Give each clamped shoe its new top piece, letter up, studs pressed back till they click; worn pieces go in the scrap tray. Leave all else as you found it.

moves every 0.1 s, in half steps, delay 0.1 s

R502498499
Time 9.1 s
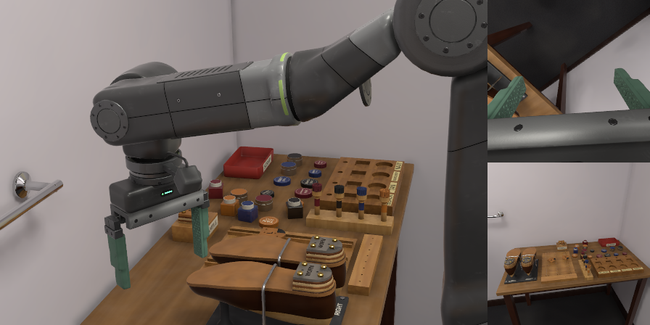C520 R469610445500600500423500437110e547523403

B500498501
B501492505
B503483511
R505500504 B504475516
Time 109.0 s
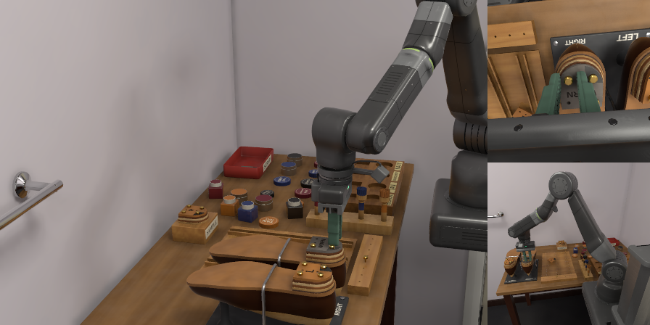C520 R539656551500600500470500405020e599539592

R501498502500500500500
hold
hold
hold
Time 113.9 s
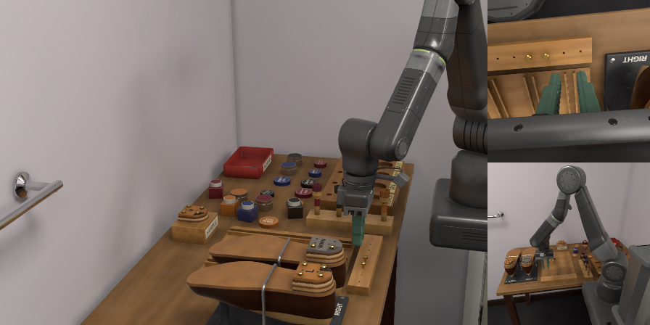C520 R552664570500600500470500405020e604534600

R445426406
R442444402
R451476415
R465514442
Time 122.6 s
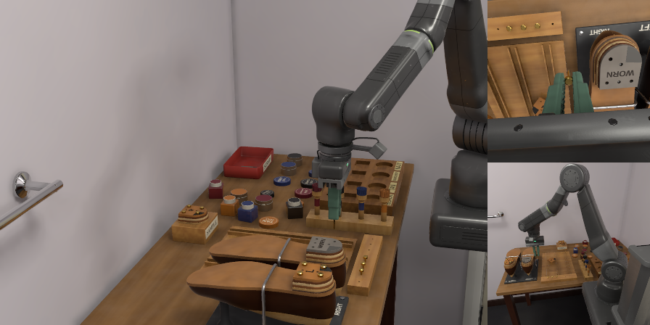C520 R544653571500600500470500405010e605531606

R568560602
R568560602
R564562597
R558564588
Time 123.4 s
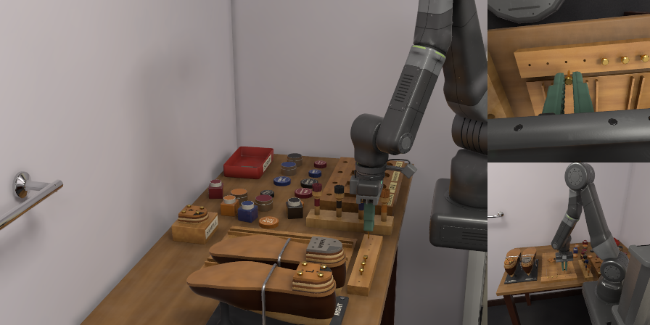C520 R566678604500600500470500405010e599533608

hold
hold
hold
R501506502
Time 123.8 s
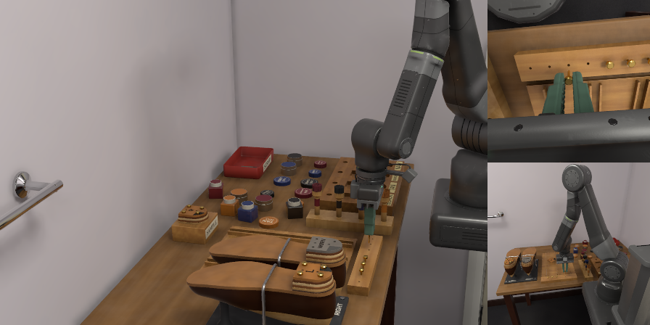C520 R566679605500600500470500405010e598533608

R501512502
R501518502
R503520501
R503522501
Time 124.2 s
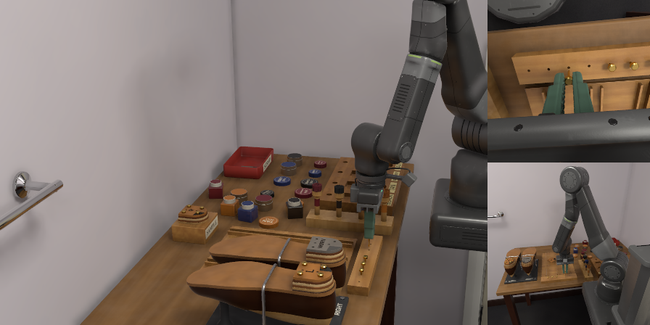C520 R566683605500600500470500405010e595536605

R500522500
R500522500
R501520502
R501512502
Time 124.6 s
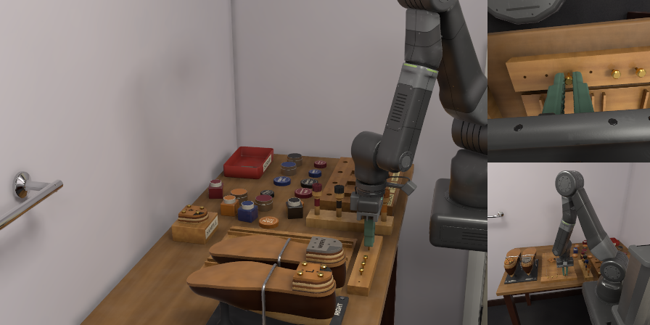C520 R566687604500600500470500405010e590539602

hold
hold
R501498502500500500540
R501498502500500500540
R501500502498500501540
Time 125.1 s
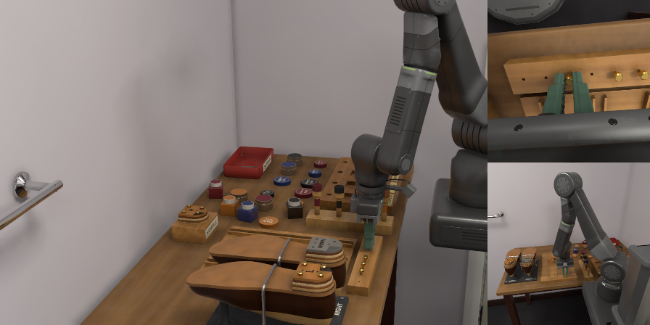C520 R566688604500600500470500405010e590540601

R501500502498500501540
R501498502500500500523
R501498502
hold
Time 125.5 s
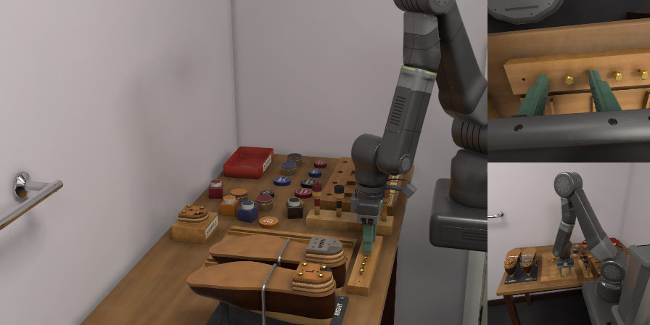C520 R566688604500600500470500405060e590540602

hold
R501496502
R499482498
R497462492
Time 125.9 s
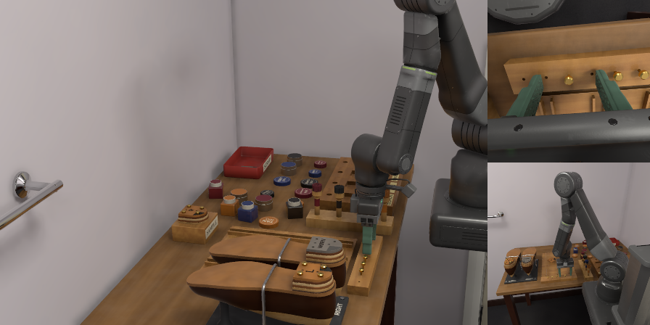C520 R566687604500600500470500405065e591539602

R485440471
R468424447
R455420424
R446422411
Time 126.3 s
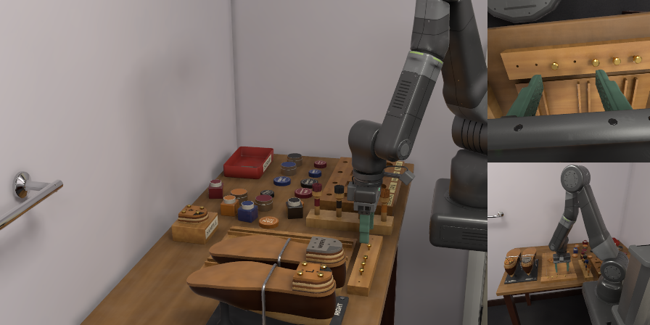C520 R561674596500600500470500405065e602532607

R443426403
R442430402
R441436400
R440444398
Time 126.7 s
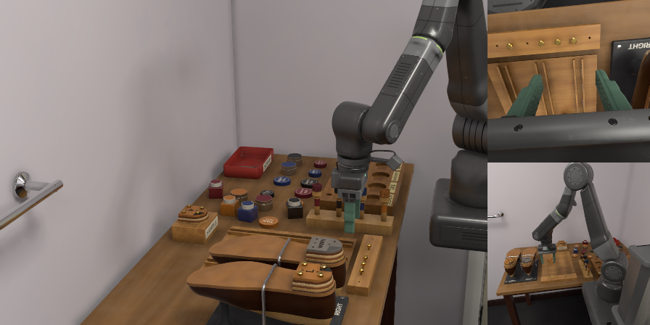C520 R549658575500600500470500405065e605532604

R437460395
R440476398
R454506422
R471530454
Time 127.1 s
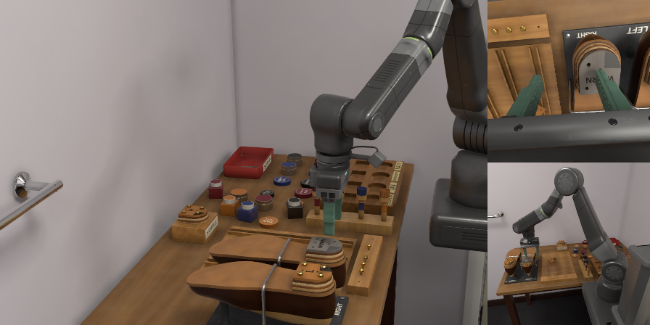C520 R536651553500600500470500405065e598539593

R486534480
R497522495
hold
R502502503
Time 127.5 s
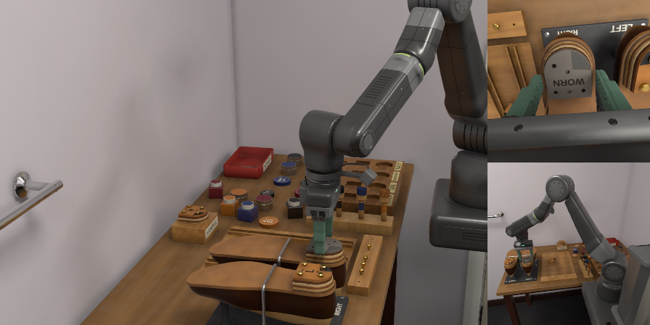C520 R533657549500600500470500405065e595543590

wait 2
R501500502500500500460
R501500502500500500460
R501498502500500500460
hold
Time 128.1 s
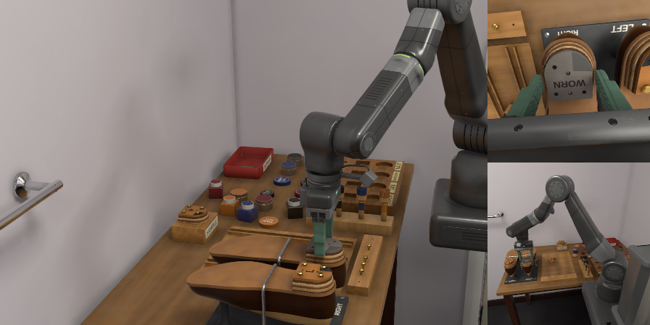C520 R533658549500600500470500405059e595543590

R503498501500500500490
R503498501500500500490
R501498502500500500490
R501492502
R502482506
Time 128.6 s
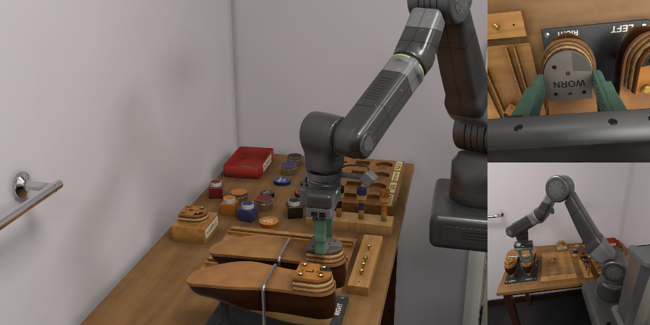C520 R533657549500600500470500405057e595543590

R498472528
R492468559
R486484597
R482504626500498500500
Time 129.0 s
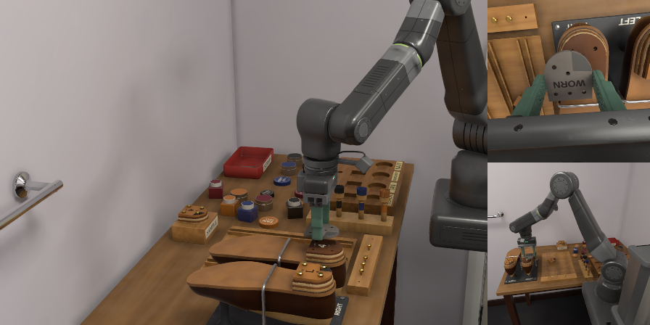C520 R532652560500600500470500405057e596538598

R480516640
R479516643
R479518643
R478518641501498502500
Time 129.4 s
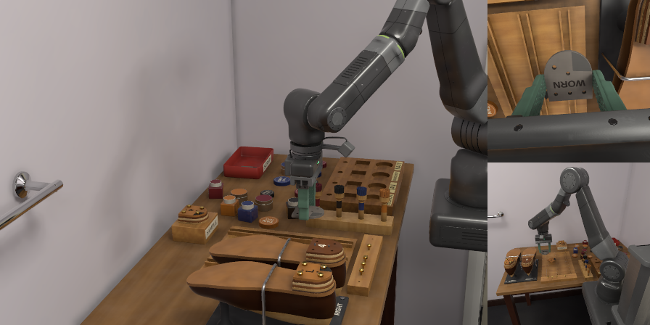C520 R527656590500600499471499404057e593535610

R478518641
R481518642
R479518643
R479518643
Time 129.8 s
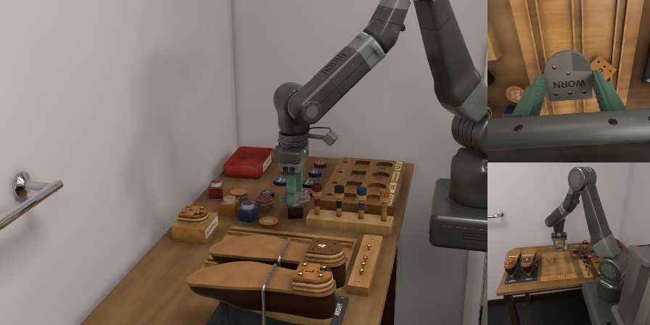C520 R522660620500600499472499404057e587535623

R479516643502498499500
R479516643
R478518641501498502500
R478518641
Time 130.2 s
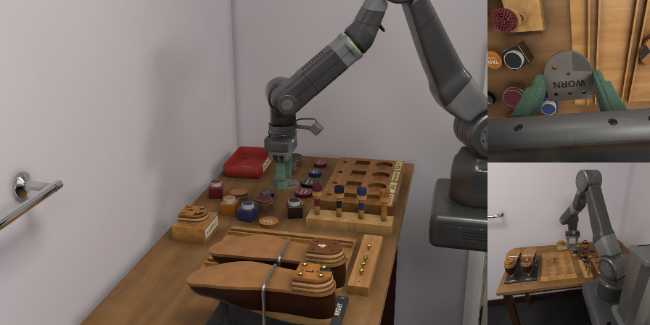C520 R517664650500600499473499404057e580539636

R479518643
R479516643
R478518641503498501500
R478518641
